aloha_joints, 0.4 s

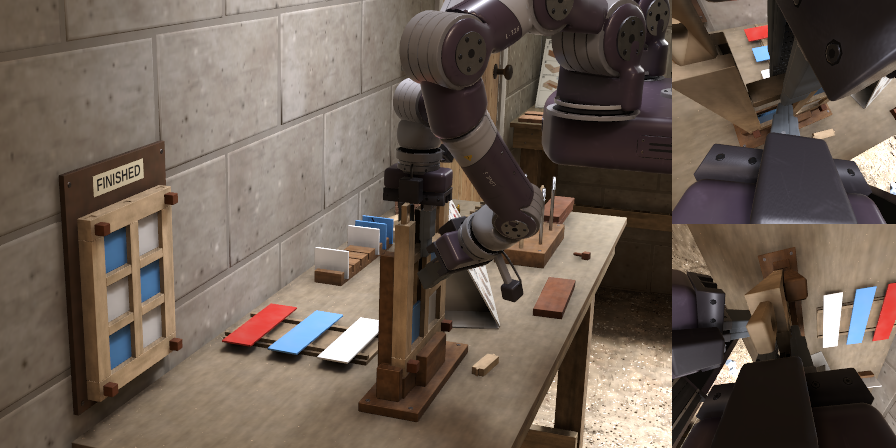R joints -59 63 3 81 1 32 -32, 307 223 237, -1 1 -100, 100 0 -1, 21. L joints 61 69 30 122 -62 -60 -49, 282 234 194, 66 -38 -64, -51 -86 0, 0. Torso joints 943. Base. Camera -145 1703 710, 35 -89 -27, -93 -37 1
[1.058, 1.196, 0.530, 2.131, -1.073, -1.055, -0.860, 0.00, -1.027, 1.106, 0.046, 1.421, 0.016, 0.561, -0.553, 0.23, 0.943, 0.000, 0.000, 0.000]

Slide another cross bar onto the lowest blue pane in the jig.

[1.059, 1.196, 0.530, 2.131, -1.074, -1.056, -0.860, 0.00, -1.029, 1.138, 0.055, 1.400, 0.006, 0.537, -0.543, 0.40, 0.943, 0.000, 0.000, 0.000]
